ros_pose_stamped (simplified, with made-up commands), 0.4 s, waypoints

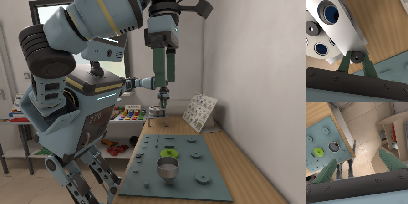R 569 -348 494, 0 0 -100, 0 -100 0, 110. L 340 575 186, 0 0 -100, 85 -53 0, 30. Base. Camera 644 -705 517, -29 93 -21, 96 29 -4
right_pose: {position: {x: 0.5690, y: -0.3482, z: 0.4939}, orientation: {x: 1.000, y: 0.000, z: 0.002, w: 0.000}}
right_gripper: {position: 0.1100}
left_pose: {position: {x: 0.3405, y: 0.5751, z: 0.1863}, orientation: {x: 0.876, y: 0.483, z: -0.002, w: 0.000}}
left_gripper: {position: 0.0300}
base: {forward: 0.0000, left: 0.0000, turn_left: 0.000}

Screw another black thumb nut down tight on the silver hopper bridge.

right_pose: {position: {x: 0.5690, y: -0.3484, z: 0.4937}, orientation: {x: 1.000, y: 0.000, z: 0.002, w: 0.000}}
left_pose: {position: {x: 0.3405, y: 0.5750, z: 0.1873}, orientation: {x: 0.995, y: 0.102, z: 0.003, w: 0.002}}
left_gripper: {position: 0.0197}
